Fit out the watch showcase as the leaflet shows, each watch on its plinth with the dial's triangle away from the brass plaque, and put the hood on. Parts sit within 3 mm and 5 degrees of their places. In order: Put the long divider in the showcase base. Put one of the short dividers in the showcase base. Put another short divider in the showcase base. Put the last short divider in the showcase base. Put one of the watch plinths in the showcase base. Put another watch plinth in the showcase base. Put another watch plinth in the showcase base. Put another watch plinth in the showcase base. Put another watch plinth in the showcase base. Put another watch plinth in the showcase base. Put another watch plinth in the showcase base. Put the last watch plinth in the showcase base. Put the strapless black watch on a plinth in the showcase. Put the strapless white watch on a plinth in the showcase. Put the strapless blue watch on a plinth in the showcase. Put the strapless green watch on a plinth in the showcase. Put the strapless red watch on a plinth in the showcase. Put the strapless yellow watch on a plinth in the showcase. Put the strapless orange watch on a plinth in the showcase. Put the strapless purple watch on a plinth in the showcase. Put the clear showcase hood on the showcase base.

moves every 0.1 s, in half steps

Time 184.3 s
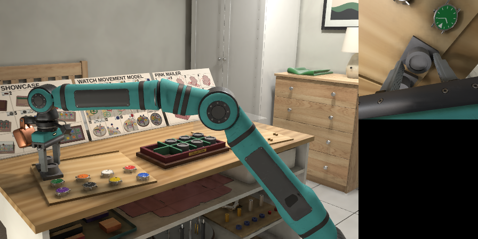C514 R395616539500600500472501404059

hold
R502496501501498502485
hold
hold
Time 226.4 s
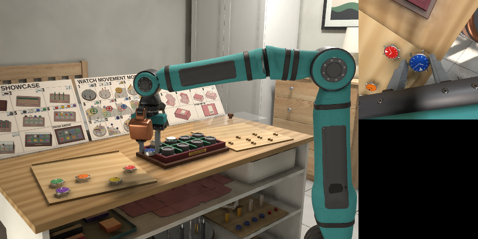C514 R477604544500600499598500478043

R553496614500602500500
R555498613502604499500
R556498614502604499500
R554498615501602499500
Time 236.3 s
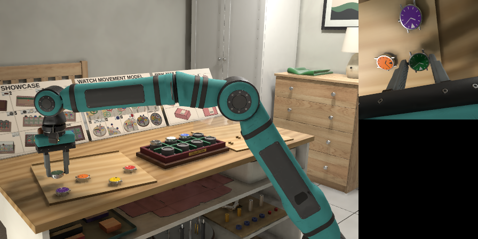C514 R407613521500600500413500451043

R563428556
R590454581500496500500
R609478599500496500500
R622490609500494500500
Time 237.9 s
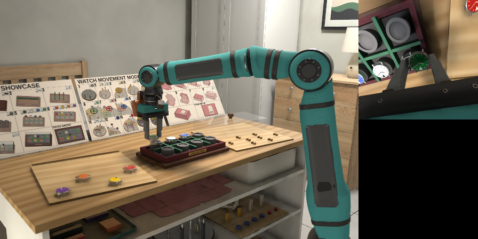C514 R480604588500600499419499442043

R627496615503494500500
R627496614503494500500
R627496615
R627498615501494498500
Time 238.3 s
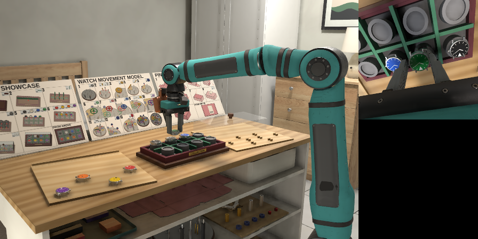C514 R501604607499600500420499439043

R621498609
R610498600501496498500
R590506580501496498500
R564516558
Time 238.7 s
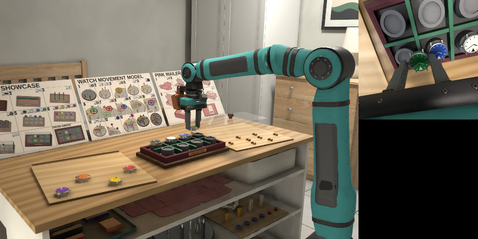C514 R519604623499600499422499438043

R538522533
R519520515
R506514505
hold
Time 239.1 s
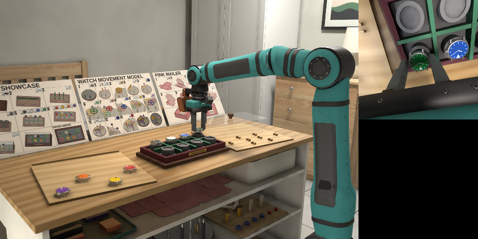C514 R524608628500600500422500437043

hold
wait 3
R501498496
R499498494
hold
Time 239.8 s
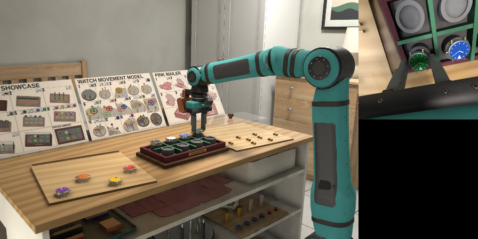C514 R524609628500600500422500437043

R499496494
hold
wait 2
R501500498500500503500
R503502497
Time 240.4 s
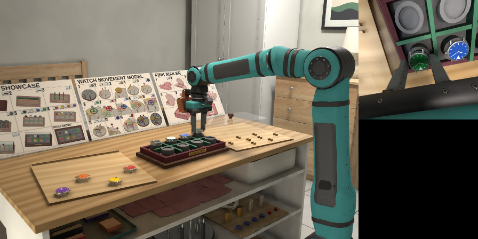C514 R524609627500600500422500437043

R503508497
R500510497
R500510497
R500508497
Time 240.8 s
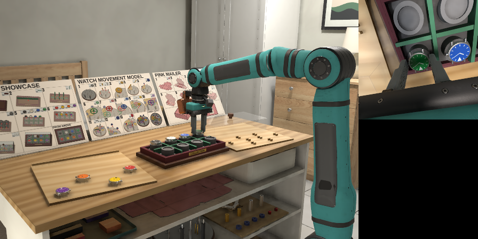C514 R523610627499600500422499437043

hold
R501500498
hold
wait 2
R501498498500500500511
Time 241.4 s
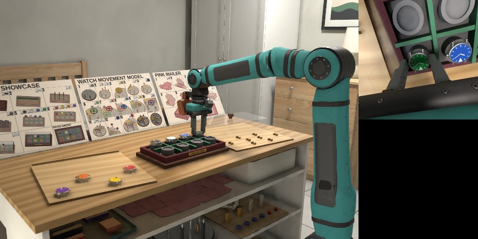C514 R523611627499600500423499437043

hold
hold
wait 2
R503488497
R503478497501500498500
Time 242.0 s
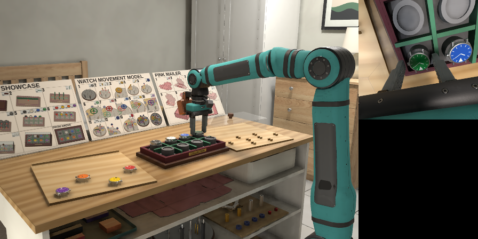C514 R524611627499600500422499437054

R499466494
R495462491
R480470474500498500500
R462482451500496500500
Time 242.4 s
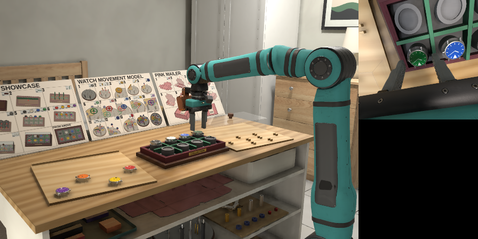C514 R523606626500600500423500437054

R435494421500494500500
R416498397500494500500
R403498379500492500500
R398496370500492500500
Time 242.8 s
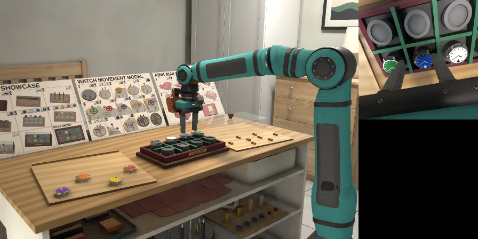C514 R513605614500600500424500434054

R395496368500492500500
R394498367499492501500
R394498367499492501500
R392498366499492501500
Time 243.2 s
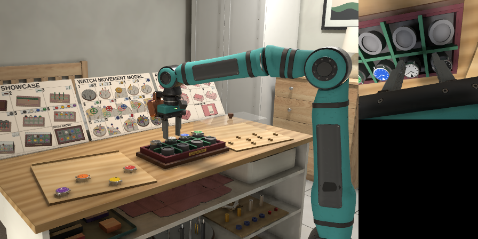C514 R493605591500600501428501431054

R393498366499492501500
R393502366499490501500
R394514368499490501500
R396530372499492501500
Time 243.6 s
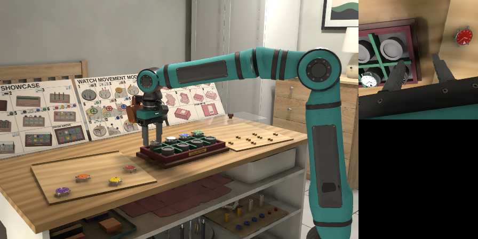C514 R476606569500600501432501427054

R406546385499494501500
R422556403499494501500
R446548431
R469534458
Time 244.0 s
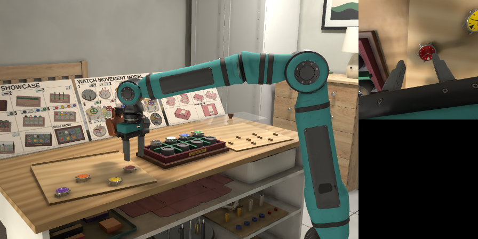C514 R462614552501600501435501424054

R486516481
hold
hold
hold
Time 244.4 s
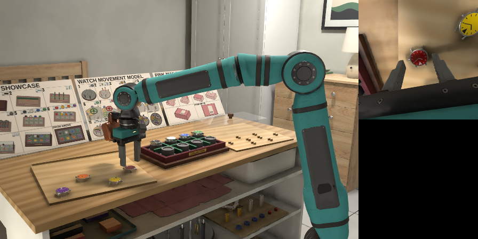C514 R460617550500600501435500424054

hold
hold
hold
R503498503
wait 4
R503500500
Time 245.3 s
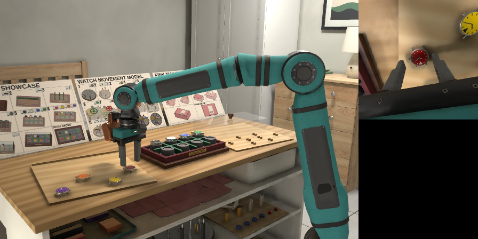C514 R460617550500600500435500424054

R503504500
R501510502
R501518502
R501526502
